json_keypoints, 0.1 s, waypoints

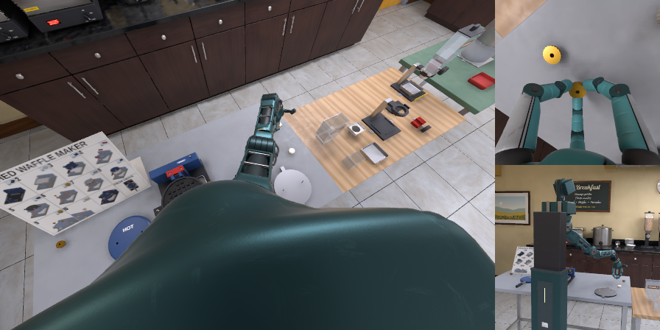R 596 -311 44, 0 0 -100, -66 75 0, 20, tips 0 -18 151, 16 9 151, -16 9 151. Base. Camera 89 -19 766, 41 -13 -90, -30 -95 0
{"arm": {"points": [596.0, -310.4, 164.4, 609.2, -325.9, 44.4, 582.7, -295.6, 44.4], "thumb": [0.0, -18.1, 151.0], "index": [15.9, 9.2, 150.9], "middle": [-16.2, 9.4, 151.3]}, "base": [0.0, 0.0, 0.000]}

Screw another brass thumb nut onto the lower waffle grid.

{"arm": {"points": [595.9, -310.4, 189.3, 604.2, -320.4, 69.3, 587.8, -301.3, 69.3], "thumb": [0.0, 8.5, 134.9], "index": [-17.0, -10.2, 124.9], "middle": [17.6, -10.0, 124.7]}, "base": [-0.2, 0.0, 0.000]}
